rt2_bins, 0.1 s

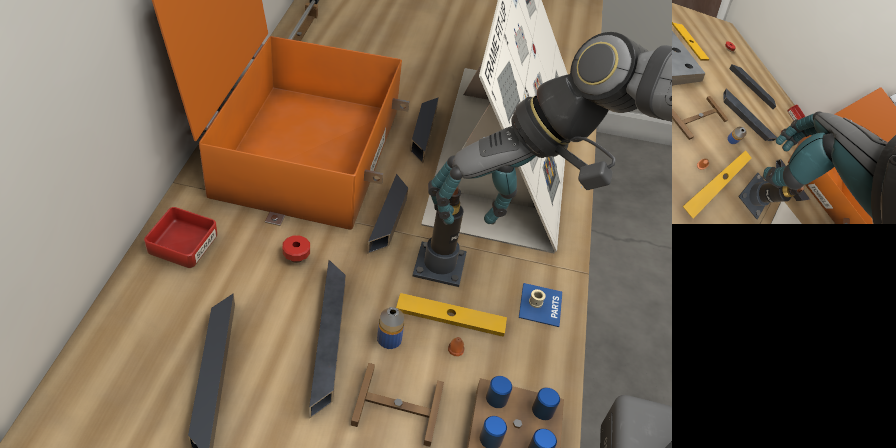R 387 -164 1040, 0 1 -100, 99 16 0, 33, tips 13 17 104, 20 62 105, 6 63 105. Base. Camera 388 436 1608, 17 -68 -71, -96 -27 3

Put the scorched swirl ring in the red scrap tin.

0 133 114 127 129 128 124 148 128 128 128 128 128 128 128 128 128 128 128 128
